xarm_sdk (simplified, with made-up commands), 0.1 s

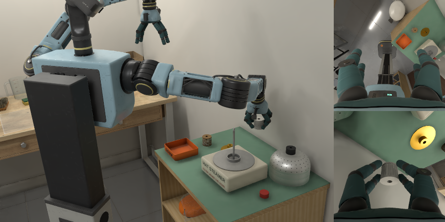R 500 -515 146, 35 1 -94, -5 100 -1, 28, tips 19 -22 131, 19 22 131, -19 27 132, -19 -27 132. L 473 -46 495, 0 0 -100, 0 -100 0, 112, tips 19 66 131, 19 -66 131, -19 -66 131, -19 66 131. Base. Camera -893 -774 813, 82 41 -39, 42 -91 -6
right.set_servo_cartesian([500.1, -514.8, 145.5, -179.2, 20.3, -176.6])
right.set_gripper_position(215)
right.move_thumb(18.8, -22.3, 130.8)
right.move_index(18.6, 22.1, 131.2)
right.move_middle(-18.6, 27.2, 132.3)
right.move_ring(-18.6, -26.7, 132.3)
left.set_servo_cartesian([473.2, -46.4, 495.2, -179.9, 0.2, 0.0])
left.set_gripper_position(850)
left.move_thumb(18.6, 66.1, 131.0)
left.move_index(18.6, -66.1, 131.0)
left.move_middle(-18.6, -66.1, 131.0)
left.move_ring(-18.6, 66.1, 131.0)
base.move(0.0, 0.0, 0.0)

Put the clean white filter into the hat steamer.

right.set_servo_cartesian([461.7, -507.8, 186.4, -179.6, 19.9, -163.7])
right.set_gripper_position(219)
right.move_thumb(18.8, -22.5, 130.9)
right.move_index(18.6, 22.5, 130.5)
right.move_middle(-18.6, 10.2, 127.3)
right.move_ring(-18.6, -9.7, 127.3)
left.set_servo_cartesian([473.0, -46.2, 495.3, -180.0, 0.1, 0.0])
base.move(0.2, 0.2, 0.0)
